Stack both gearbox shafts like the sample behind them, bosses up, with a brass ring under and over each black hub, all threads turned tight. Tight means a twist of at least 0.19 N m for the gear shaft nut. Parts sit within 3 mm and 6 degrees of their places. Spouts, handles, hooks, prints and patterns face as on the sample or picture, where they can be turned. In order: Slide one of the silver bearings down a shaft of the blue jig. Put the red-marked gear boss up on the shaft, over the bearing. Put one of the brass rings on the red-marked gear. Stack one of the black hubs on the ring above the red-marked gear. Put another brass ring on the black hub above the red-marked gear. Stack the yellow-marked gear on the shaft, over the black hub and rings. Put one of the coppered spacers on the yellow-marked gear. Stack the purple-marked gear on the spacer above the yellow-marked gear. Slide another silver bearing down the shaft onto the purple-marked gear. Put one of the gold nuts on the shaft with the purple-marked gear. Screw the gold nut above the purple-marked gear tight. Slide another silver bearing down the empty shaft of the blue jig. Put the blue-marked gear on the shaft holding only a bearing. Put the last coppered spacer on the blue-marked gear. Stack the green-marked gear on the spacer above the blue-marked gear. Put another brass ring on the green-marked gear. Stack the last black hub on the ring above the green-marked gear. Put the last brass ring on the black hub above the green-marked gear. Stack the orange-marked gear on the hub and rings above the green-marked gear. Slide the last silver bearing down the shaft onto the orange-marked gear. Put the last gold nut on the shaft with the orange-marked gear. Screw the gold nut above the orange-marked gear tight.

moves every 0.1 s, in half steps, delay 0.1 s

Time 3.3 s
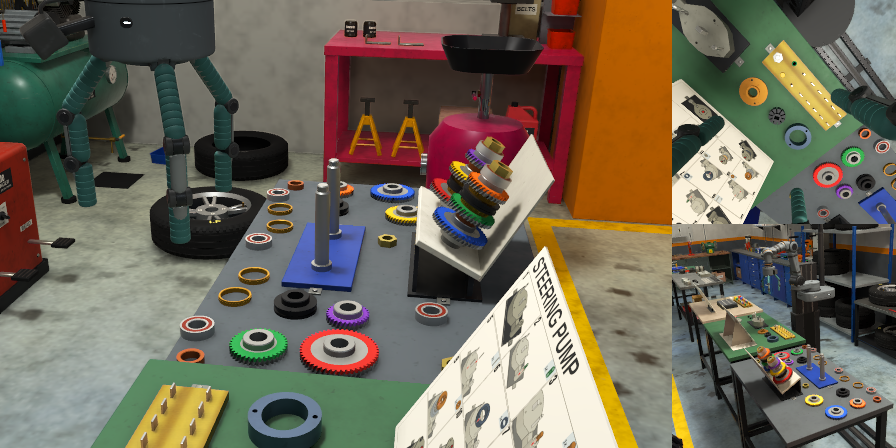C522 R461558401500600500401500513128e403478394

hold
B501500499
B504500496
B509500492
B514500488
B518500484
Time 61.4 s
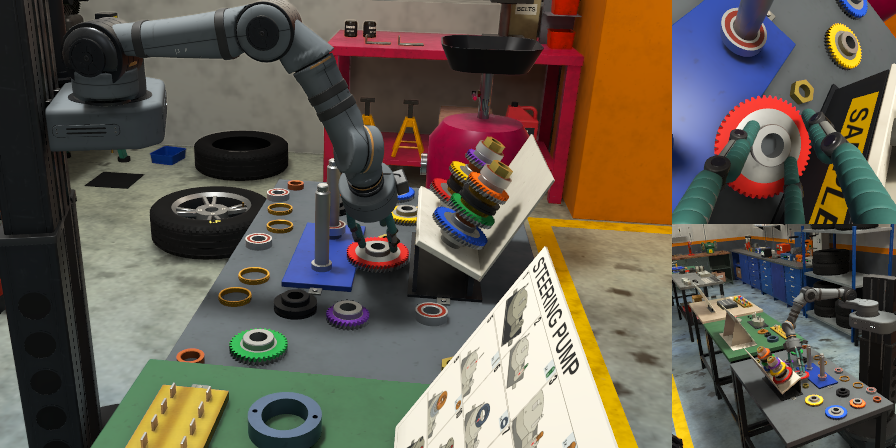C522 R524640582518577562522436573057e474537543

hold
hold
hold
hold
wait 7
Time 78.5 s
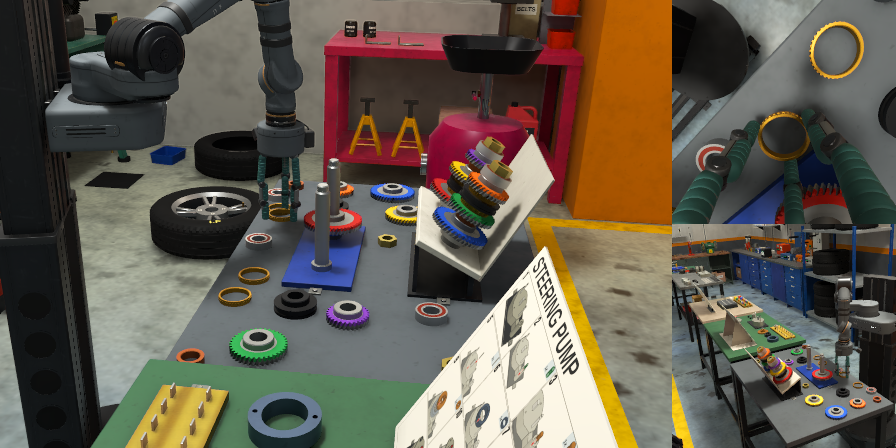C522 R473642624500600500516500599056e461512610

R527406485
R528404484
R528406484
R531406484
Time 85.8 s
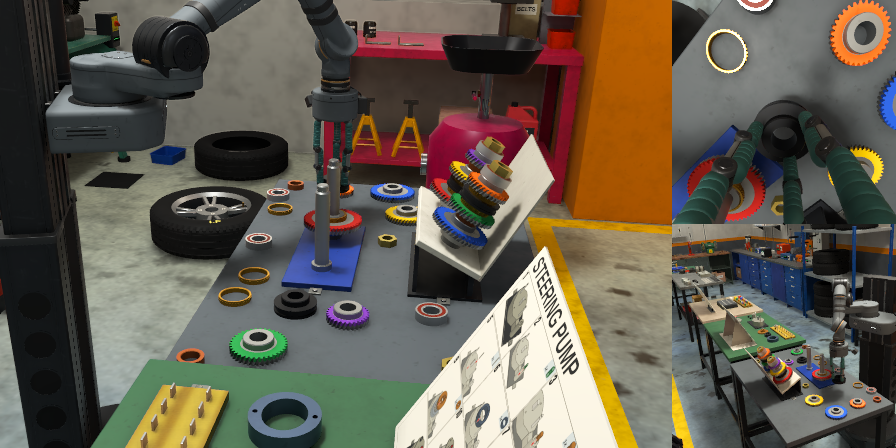C522 R501628644500600500516500599048e473513617

R500412448
R500414448
R500414445
R500416442
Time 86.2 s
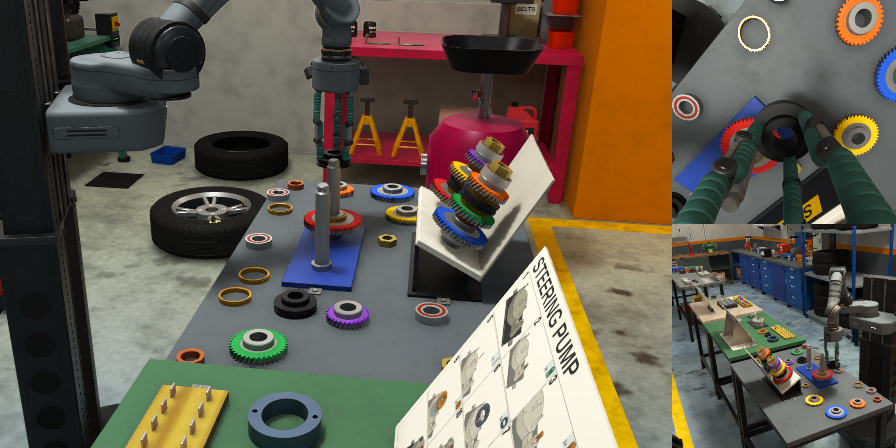C522 R501610633500600500516500599048e467500605

R498430436
R500446429
R500468426
R501482431
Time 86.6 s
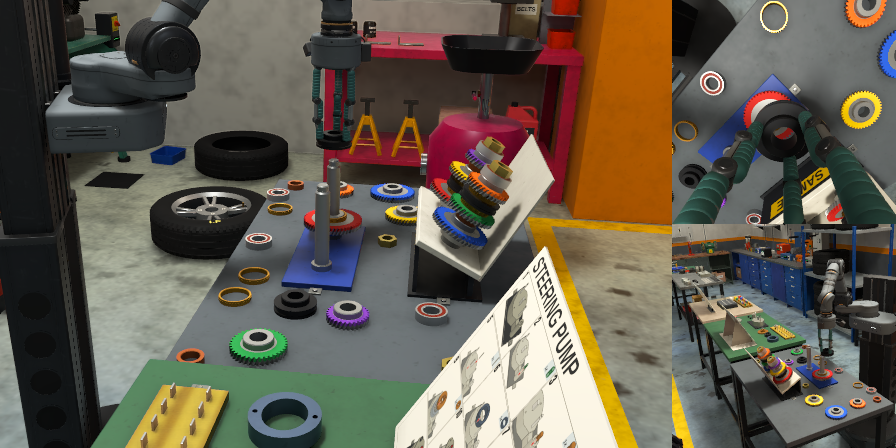C522 R500597619500600500516500599048e460491593

R500492448
R501494467
R498496486
hold
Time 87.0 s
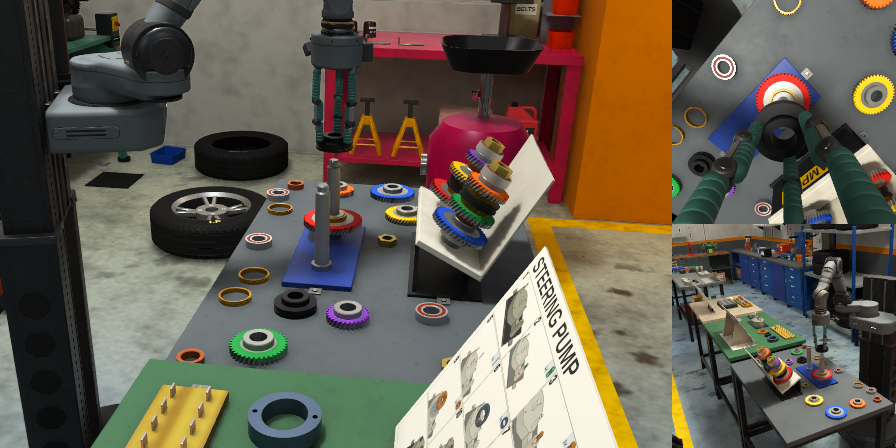C522 R501595609499600500516500599048e458489586

hold
R500496500
R500500500
R500512500
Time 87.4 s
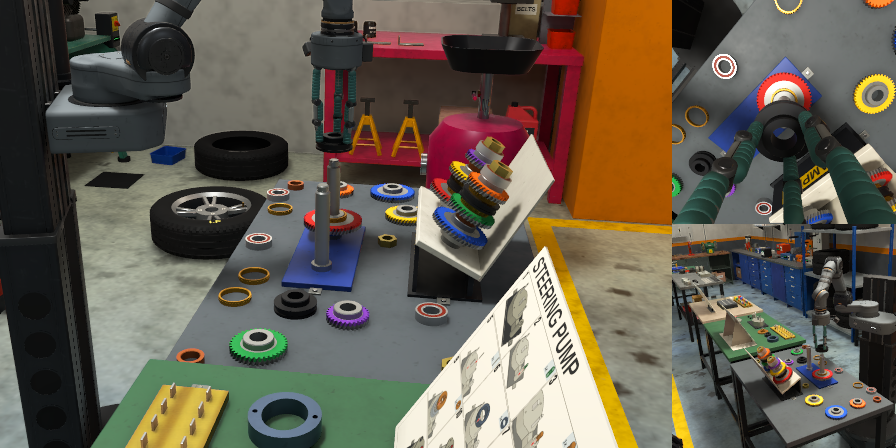C522 R501596609500600500516500599048e458489586

R500528500
R500538500e513520502
R500540500
R499540498
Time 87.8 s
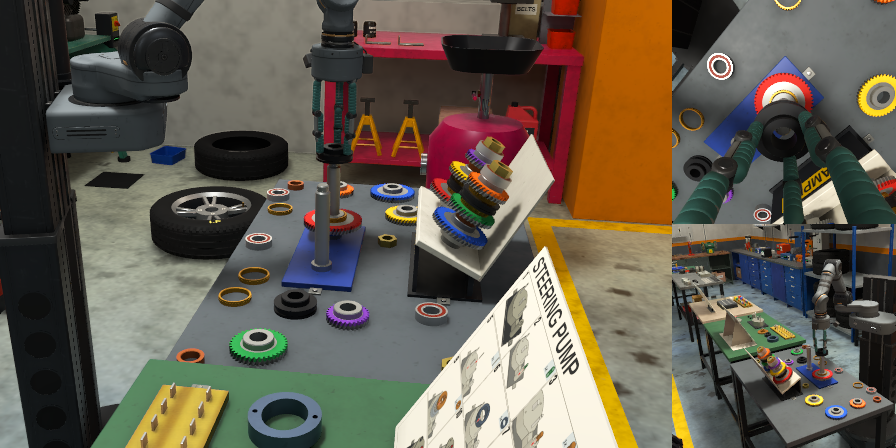C522 R501603609499600499516501599048e460491587

R499542498
R500548500
R500552500
R500554500
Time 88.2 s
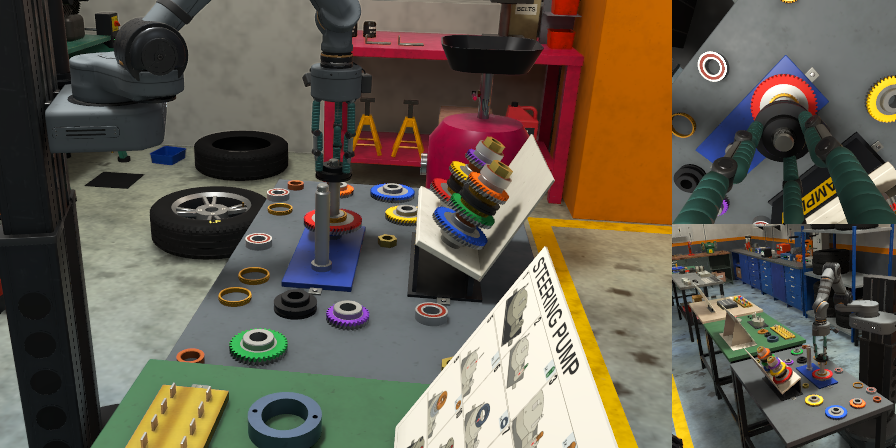C522 R501613609499600500516501599048e464496588

R500552500
R500552500
R500552500
R500548500
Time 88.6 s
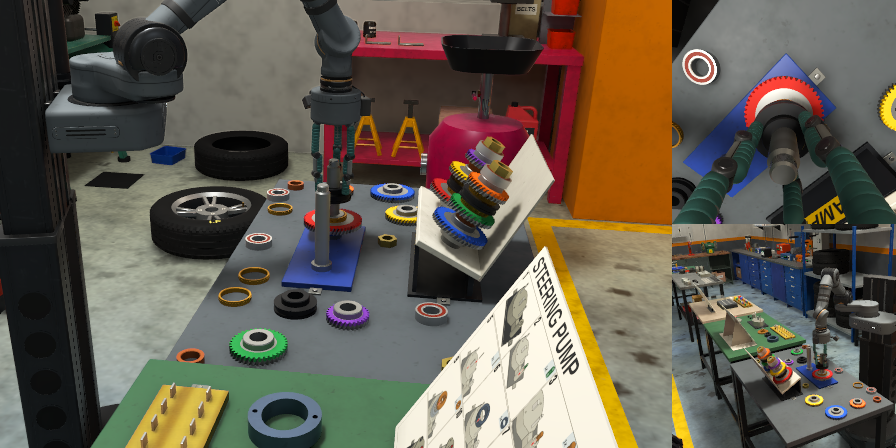C522 R501624609499600500516500599048e469502591

R500544500
R500536500
R500528500
R500530500
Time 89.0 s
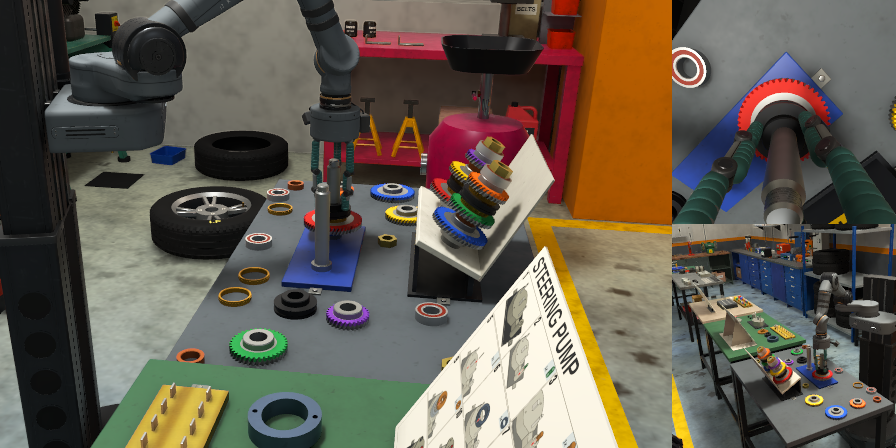C522 R501631609500600500516500599048e473508593

R500534500
R500520500
R500506500
R500502500
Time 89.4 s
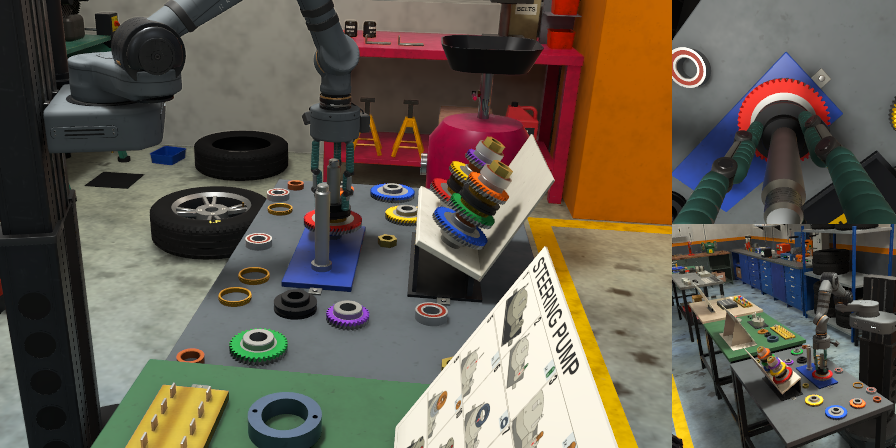C522 R501631609500600500516500599048e473508593

hold
hold
R500502500500500500511
hold
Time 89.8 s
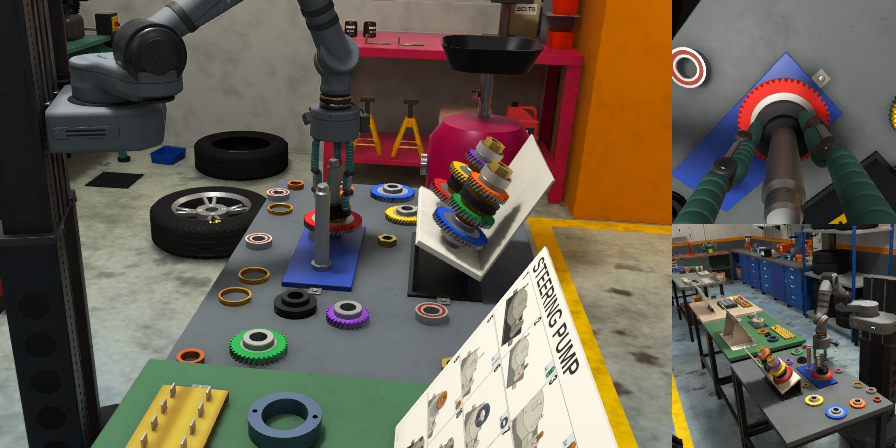C522 R501631609500600500516500599048e473508593

R500500500
hold
hold
R500498500
R500496500500500500512
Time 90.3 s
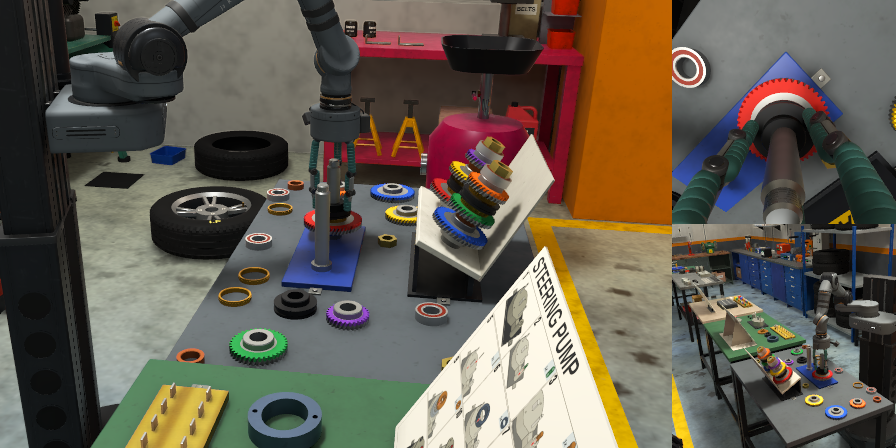C522 R501631609500600500516500599060e473508593

R500488500
R498474501
R497450503
R495430507
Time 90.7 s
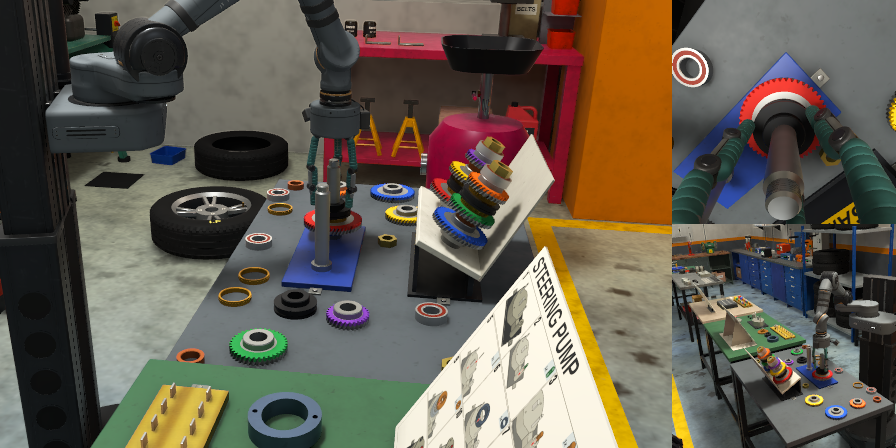C522 R501628609500600500516500599072e472506592

R494412511
R489404515
R483408523
R473422536
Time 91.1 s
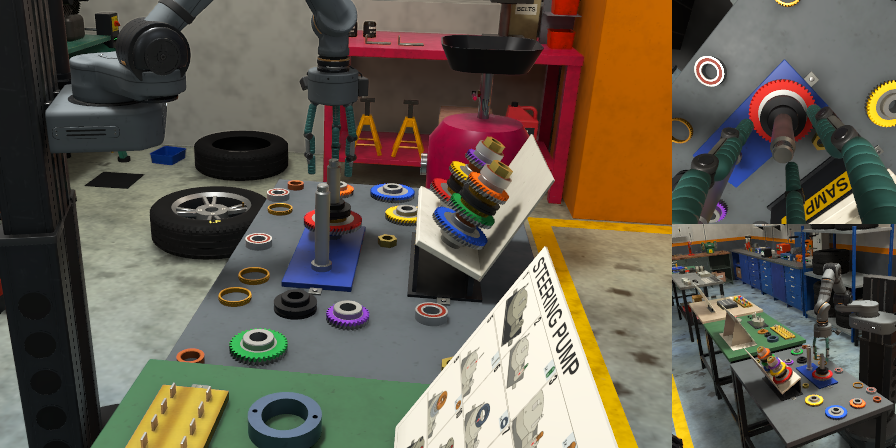C522 R499611611500600500516500599072e463495590

R462452551
R454484563
R452518567e487510537
R453546565
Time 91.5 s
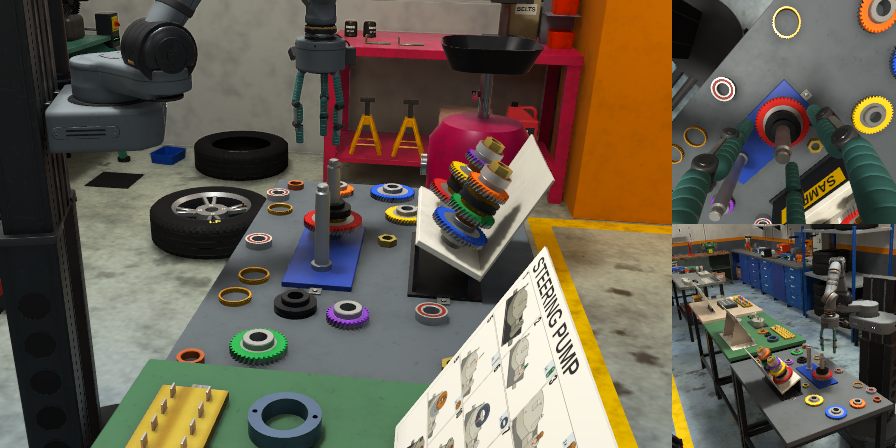C522 R492599621500600500516500599072e455489593

R456568559
R459582557
R463586553
R462586551
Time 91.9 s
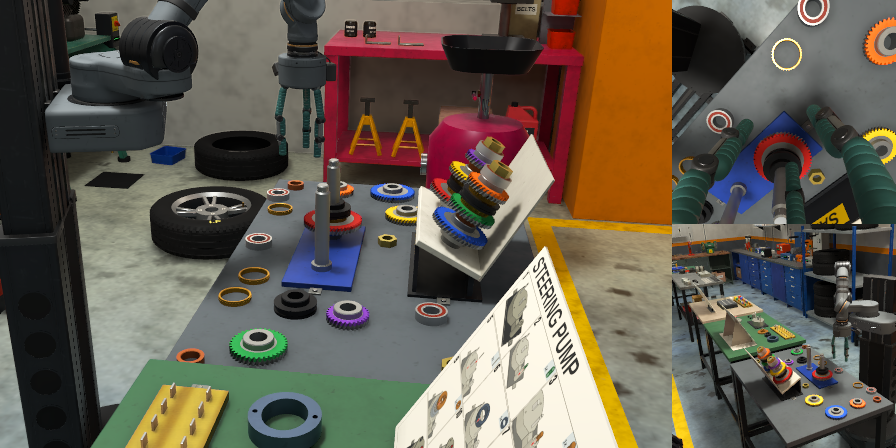C522 R481615635500600499516501599072e457498608

R462586551
R464584550
R467578547
R471566540
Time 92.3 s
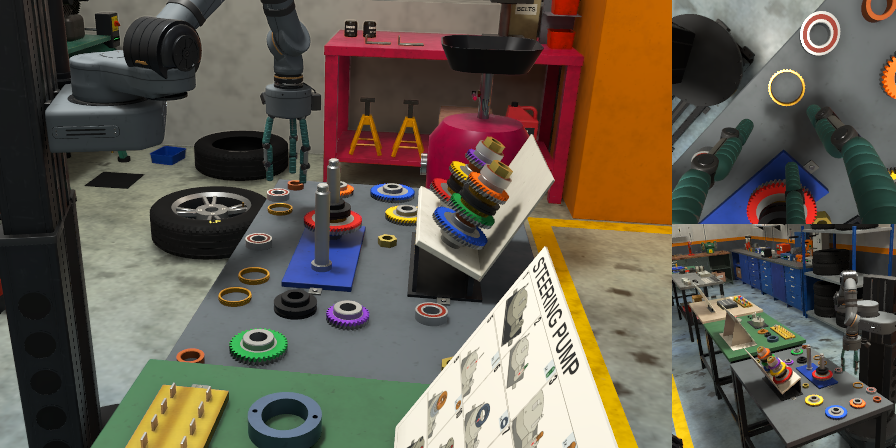C522 R473633646500600499516501599072e458510623

R479546528
R487528516
R494514508
hold
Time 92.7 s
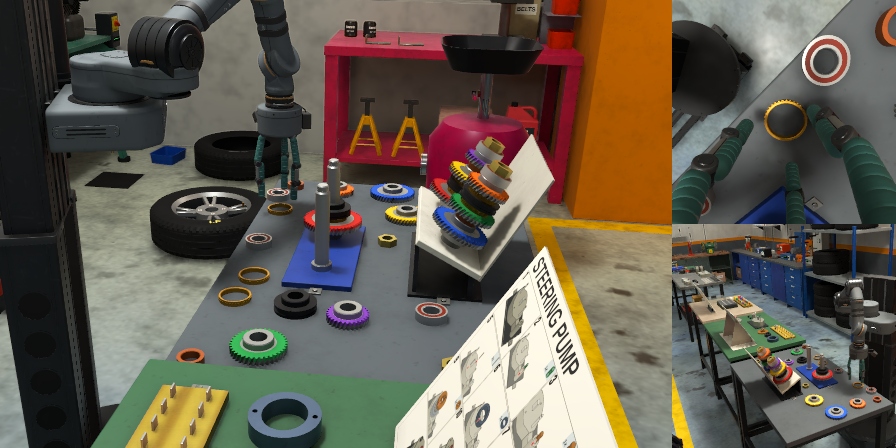C522 R469642651500600499516501599072e457515628

hold
hold
R501520502
R503540503
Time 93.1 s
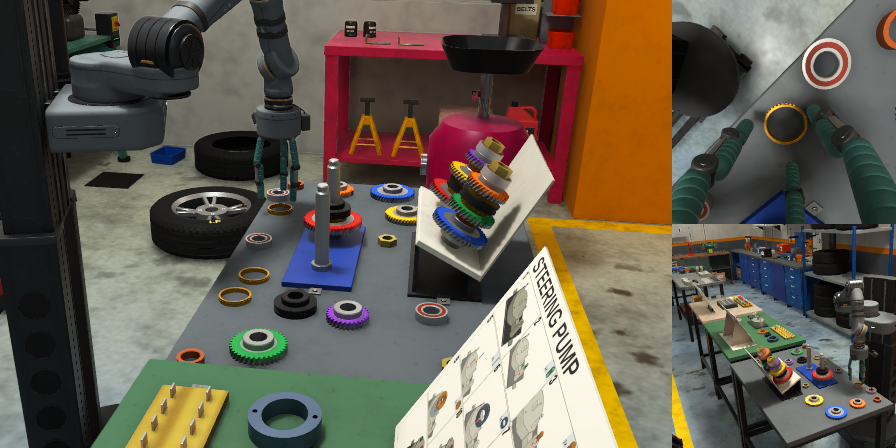C522 R469644651500600500516500599072e458517629

R503544503
R501536502500500500480
R500520500
hold
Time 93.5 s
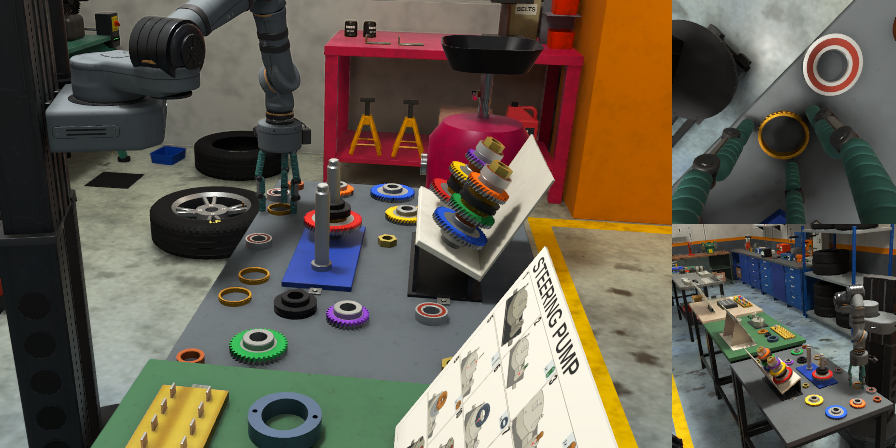C522 R469651652500600499516501599067e459522631

R500500500502500499500
hold
R502490496
R505478493500500500493
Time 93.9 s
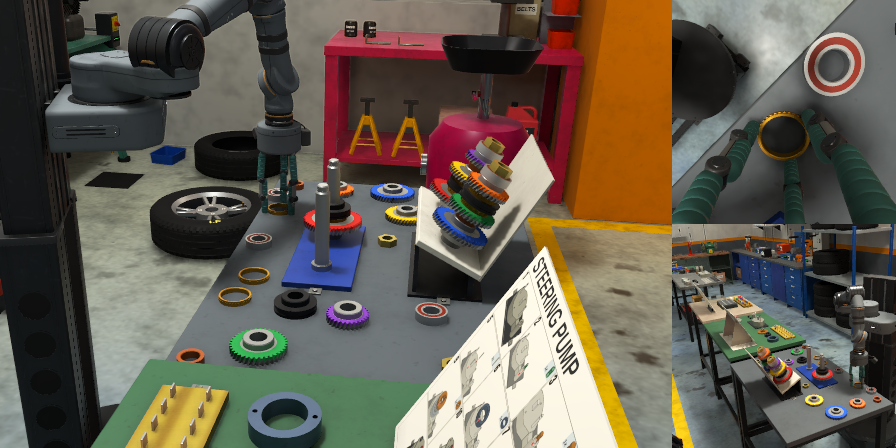C522 R470651652500600500516500599056e459523631

R513458484500500500504
R519440473
R527424461
R535418452
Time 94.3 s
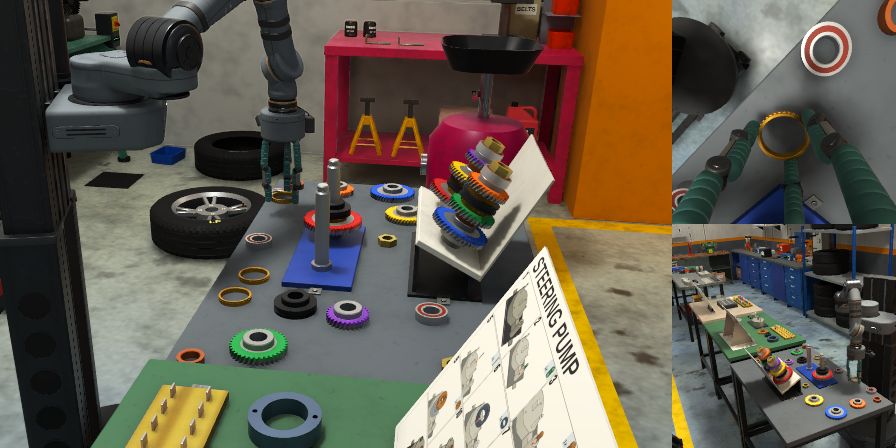C522 R473639646500600500516500599056e459512623

R538414446
R538416446
R537416447
R538416446
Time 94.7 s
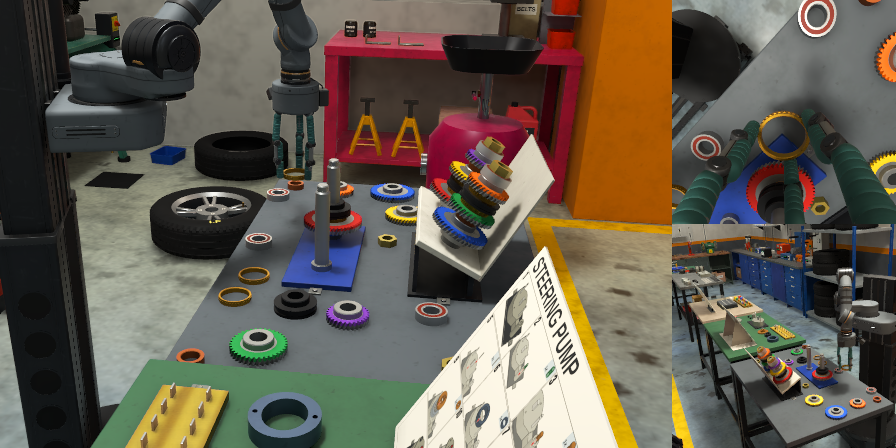C522 R481623636500600501516499599056e459502612

R540418445
R541420443e485466436
R544432441
R547448435
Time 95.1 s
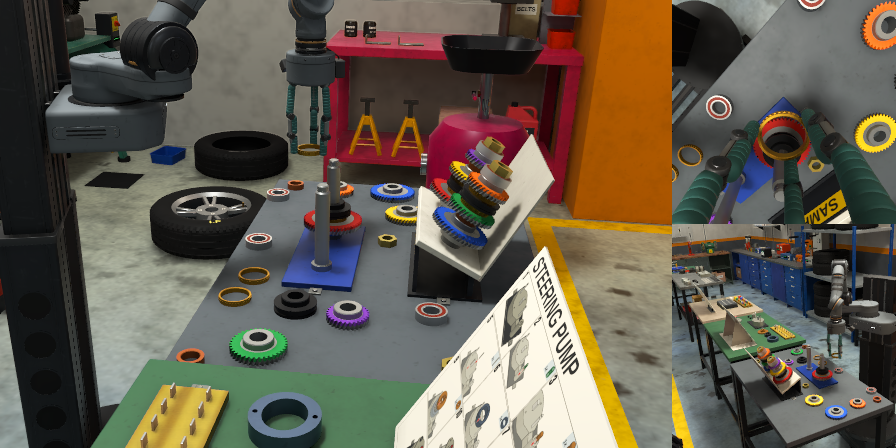C522 R490604623500600500516500599056e456491594

R550470436
R546488440
R533496453
R522498470
